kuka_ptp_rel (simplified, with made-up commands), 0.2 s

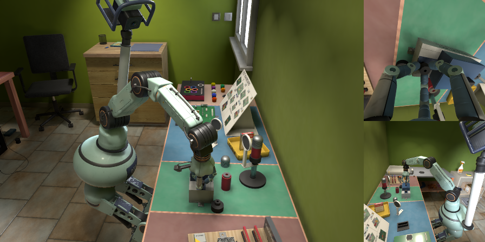R joints 40 34 66 17 82 -131, 451 -319 97, -3 24 -97, 7 97 23, 22, tips 0 -19 146, 17 9 147, -16 9 146. Torso joints 127. Base. Camera 557 -1151 820, -19 86 -48, 98 20 -2

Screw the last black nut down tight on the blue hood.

PTP_REL {A1 0.08, A2 0.01, A3 0.04, A4 0.15, A5 -0.03, A6 23.67}
GRIP(4.0)
SET_thumb({thumb_x 0.0, thumb_y 9.3, thumb_z -3.5})
SET_index({index_x -10.9, index_y -6.2, index_z -5.8})
SET_middle({middle_x 7.9, middle_y -4.9, middle_z -5.0})
